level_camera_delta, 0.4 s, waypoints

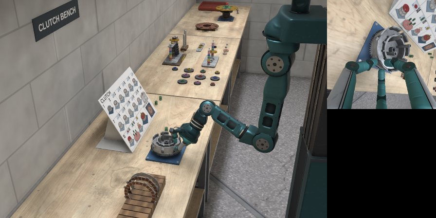R 50 971 1473, -44 79 44, 33 -31 89, 21, tips 0 -20 153, 14 8 151, -17 10 152. Base. Camera 1905, -1 47 88, 100 2 0

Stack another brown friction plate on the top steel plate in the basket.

R501506499500500500501t500500499i502501501m500500500
